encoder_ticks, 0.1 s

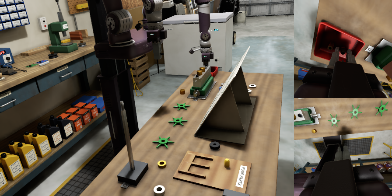R joints 16 -15 39 124 0 32 -20, 279 -249 1078, 0 0 -100, 8 -100 0, 5. L joints 14 40 46 92 -1 3 1, 363 263 837, 0 0 -100, 24 -97 0, 26. Torso joints 805. Base. Camera 772 -1285 1385, -44 80 -40, 89 44 -11
2225,1874,2494,3461,2050,2414,1820,5,2204,2500,2567,3091,2036,2084,2058,26,805,0,0,2048

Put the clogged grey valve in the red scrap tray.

2225,1874,2494,3461,2050,2414,1819,0,2203,2479,2565,3107,2038,2089,2058,26,806,0,0,2048
